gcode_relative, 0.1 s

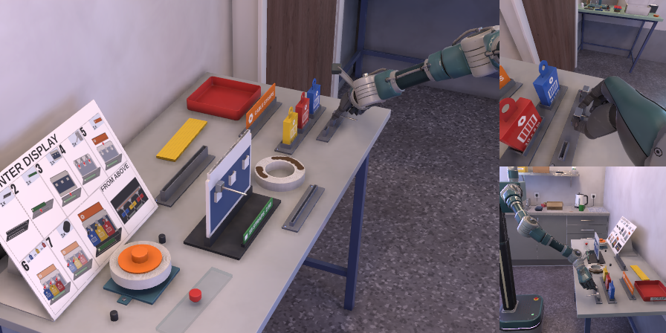R 597 -584 828, 55 -7 -83, -4 -100 6, 8, tips 15 30 124, 15 63 126, 6 43 74, -10 40 66, -21 39 60. Base. Camera 50 1245 1893, 34 -76 -55, -91 -41 0

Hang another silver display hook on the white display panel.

G91 G1 X0.0 Y0.0 Z0.0 A0.0 B0.0 C0.0 S3.5
M100 (thumb) -0.4 -1.0 0.0
